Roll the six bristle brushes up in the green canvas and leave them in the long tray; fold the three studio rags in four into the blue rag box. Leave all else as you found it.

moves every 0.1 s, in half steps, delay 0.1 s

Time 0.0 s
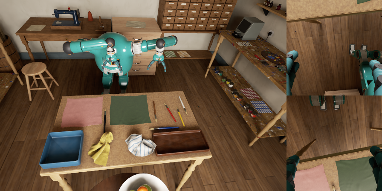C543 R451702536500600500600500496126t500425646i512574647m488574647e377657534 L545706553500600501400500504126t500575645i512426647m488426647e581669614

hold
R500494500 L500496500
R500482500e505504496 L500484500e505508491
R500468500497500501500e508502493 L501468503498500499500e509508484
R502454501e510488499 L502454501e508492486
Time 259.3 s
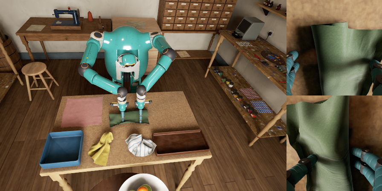C543 R478744452500600500489500599066t500458647i512541648m488541648e414671488 L510744459500600500511500401126t500575646i512426646m488426646e553642502

Rt500476498i500522498m500522498
Ri500514498m500513498
Rt500494499i500507498m500507498
Rm500504499
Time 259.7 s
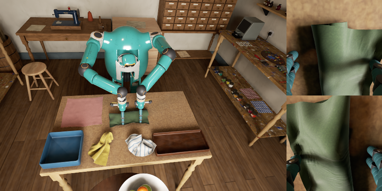C543 R478744452500600500489500599126t500427646i512571648m488570648e414671488 L510744459500600500511500401126t500575646i512426646m488426646e553642502

Rt500501499i500500499m500500499 Lt500497500i500503500m500503500
R500498500t500503501i500499501m500498501 L499500502t500497501i500503501m500503501
R499498502t500501500i500499500m500499500 L499498502t500499500i500502500m500502500
R499498502t500501500i500499500m500499500 Lt500497500i500502500m500502500
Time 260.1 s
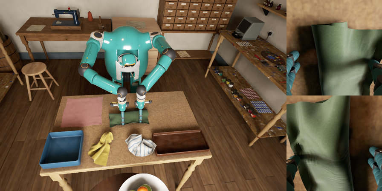C543 R478744452500600500489500599126t500427646i512572647m488572647e414671488 L510744459500600500511500401126t500573646i512428647m488428647e553642502

R499498502t500504501i500496501m500497501 L499496502t500498501i500502501m500503501
R499498502t500504499i500496499m500496499 Lt500500499i500501500m500501500
R499496502 L499498502t500497499i500504500m500504500
Rt500502499i500498499m500497499 Lt500498499i500503499
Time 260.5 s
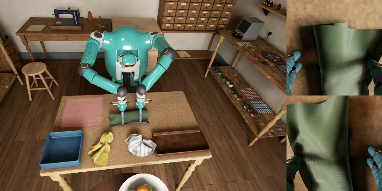C543 R477744452500600500489500599122t500430647i512569648m488569647e413671488 L510743459500600500511500401124t500571647i512430647m488430647e553641502

Rt500499500m500501500 L500498500t500496499i500503499m500503499
Rt500504501i500497501m500496501 Lt500499500i500499500m500500499
Rt500504500i500496500m500496500 Lt500495501i500503501m500503501
Ri500496500 Lt500496500i500504500m500503500
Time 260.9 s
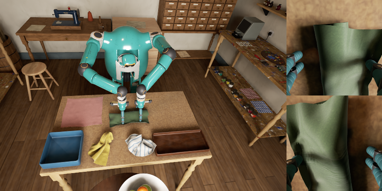C543 R477743452500600500489500599117t500433646i512566647m488566647e413670488 L510743459500600500511500401118t500568646i512433647m488434647e553641502

Rt500501500i500499500m500501500 Lt500499500i500501500m500502500
Rt500504501i500497501m500497501 Lt500497501i500503501m500504501
Rt500499500i500501500m500499500 Lt500501500i500499500m500499500
Rt500502500i500497500m500496500 Lt500497500i500503500m500502500
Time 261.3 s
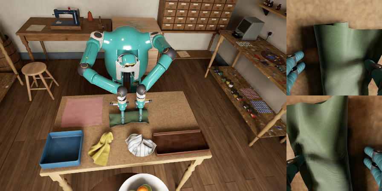C543 R477743452500600500489500599110t500436646i512563647m488563647e413670488 L510743459500600500511500401111t500565646i512436647m488437647e553641502

Rt500505501i500495501m500494501 Lt500494501i500505501m500504501
Rt500500499i500501500m500501500 Lt500501499i500498499m500498499
Ri500502499m500503499 Lt500498500i500501500m500501500
Rt500499499i500501499m500501499 Lt500502499i500498499m500498499
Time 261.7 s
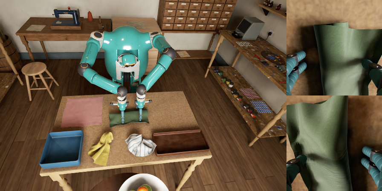C543 R477743452500600500489500599105t500438646i512561648m488560648e413670488 L510743459500600500511500401107t500562646i512438648m488439647e553641502

Rt500502500 Lt500496500i500502500m500503500
Rt500502500m500499500 Lt500500499i500499499m500499499
Rt500503500i500499500m500499500 Lt500497500i500502500m500502500
Rt500501500i500499500m500499500 Lt500500499i500500499
Lt500498500i500504500m500504500
Rt500504501i500496501m500496501 Li500502500m500502500
Rt500501500i500499500m500499500 Lt500500501
Ri500499500m500499500 Lt500499500i500502500m500501500
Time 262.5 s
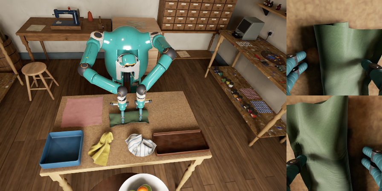C543 R477743452500600500489500599102t500440646i512560647m488559647e413670488 L510743459500600500511500401101t500559645i512441647m488442647e553641502

Rt500503500i500497500m500497500 Lt500500499
Rt500499500i500501500m500501500 Lt500498500m500502500
Rt500503500i500498500m500498500 Lt500499500m500501500
Rt500499500i500501500m500500499 Lt500497500i500503500m500502500
Rt500503500i500497500m500497500 Lt500499500i500502500
Ri500497500m500498500 Lt500499500
Ri500498500 Lt500496501i500504501m500505501
Rt500499500 Lt500501500i500501500m500501500
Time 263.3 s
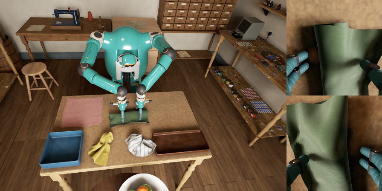C543 R477743452500600500489500599094t500444646i512556647m488555647e413670488 L510743459500600500511500401096t500557646i512444647m488444647e553641502

Rt500500499i500499500m500498500 Lt500497500i500503500m500503500
Rm500499500 Lt500501500i500499500m500499500
Rt500503500i500496500m500497500 Lt500496500i500503500m500503500
Ri500498500m500498500 Lt500499500i500499500m500499500
Rt500501500i500499500m500499500 Lt500497500i500503500m500503500
Rt500501500m500499500 Lt500500499i500501500m500501500
Rt500504500i500497500m500496500 Lt500499500i500502500
Rt500499500i500500499m500499500 Li500501500
Rt500503500i500497500m500497500 Lt500498500i500502500m500502500
Rt500499500i500499500m500499500 Lt500499500i500501500m500501500
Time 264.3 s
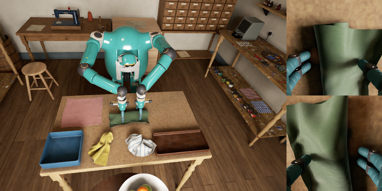C543 R477743452500600500489500599087t500448646i512552647m488551647e413670488 L510743459500600500511500401087t500552646i512449647m488448647e553641502

Rt500504500i500497500m500496500 Lt500499500i500501500
Rt500499500i500500499m500500499 Lt500495500i500504500m500503500
Rt500503500i500497500m500497500 Lt500501500i500500499m500499500
Rt500500499i500499500m500501500 Lt500497500i500503500m500503500
Rt500501499 Lt500501500i500501500m500500499
Rt500501500i500497500m500498500 Lt500497500i500504500m500503500
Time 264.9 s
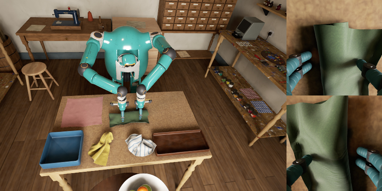C543 R477743452500600500489500599082t500450645i512549646m488548647e413670488 L510743459500600500511500401081t500549646i512452647m488451647e553641502

Li500502500m500503500
Ri500498500m500498500 Li500503500
Rt500502500i500498500m500498500 Lt500501500i500501500
Rt500501500i500498500m500498500 Lt500499500i500502500
Rt500504500i500496499m500497499 Lt500501500m500501500
Rt500501500i500499500m500499500 Lt500499500
Rt500505500i500496500m500496500 Lt500496500i500504500m500504500
Rt500501500i500499500m500499500 Lt500498499i500501500m500501500
Rt500502500i500496499m500496499 Lt500497500i500503500m500503500
Rt500501499i500499498m500499498 Lt500499499i500501498m500501499
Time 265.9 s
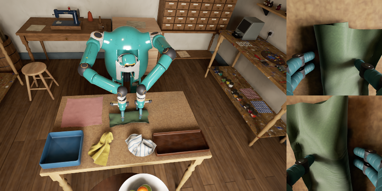C543 R477743452500600500489500599070t500455645i512542646m488542646e413670488 L510743459500600500511500401072t500545645i512457646m488455647e553641502

Rt500502500i500499500m500499500 Lt500498500i500501500m500501500
Rt500506499i500498500m500498500 Lt500494500i500503500m500503500
Rt500502497i500500498m500500498 Lt500498497i500501498m500502497
Rt500502500i500499499m500499499 Lt500498500i500502500m500503500
Rt500504500i500497499m500497499 Lt500496500i500503499m500504500
Rt500499499i500501500m500501500 Lt500501499i500498500m500499500
